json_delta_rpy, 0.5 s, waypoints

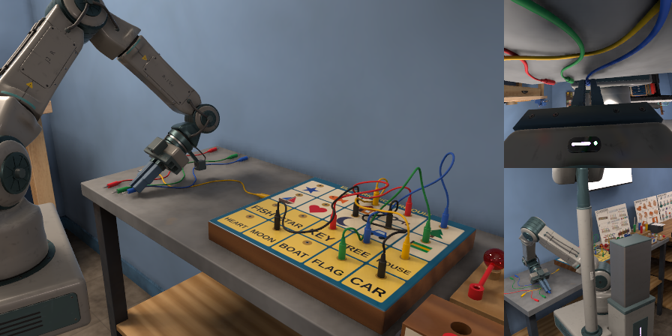R 346 170 844, -81 -11 -58, 14 -99 -1, 9. Base. Camera 96 -759 1222, 48 81 -34, 86 -52 0

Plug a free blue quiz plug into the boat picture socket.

{"arm": {"position": {"x": 17.0, "y": -75.2, "z": 58.7}, "rotation": {"roll": 1.7, "pitch": -15.5, "yaw": -10.1}, "grip": 0.00}}
